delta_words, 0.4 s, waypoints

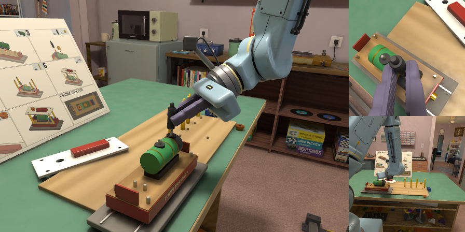R 8 160 422, -82 52 -25, -30 0 95, 12. Camera 295, 1 36 93, 100 -4 0

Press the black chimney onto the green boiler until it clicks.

R right 1 down 2 near 1 tipaway 0 close 5
